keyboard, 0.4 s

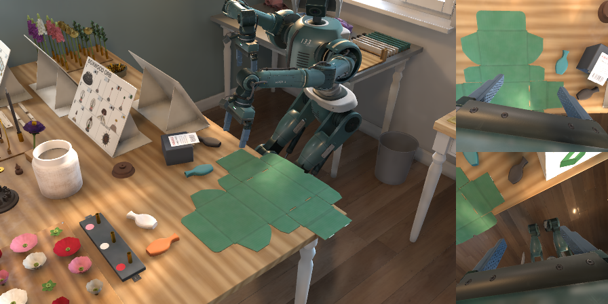R 74 811 1754, 0 100 0, -45 0 89, 110. L 22 878 1353, -20 97 -11, -45 0 89, 110. Base. Camera 1109, 0 57 82, 100 0 0

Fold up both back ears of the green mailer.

B 37 68 9.8
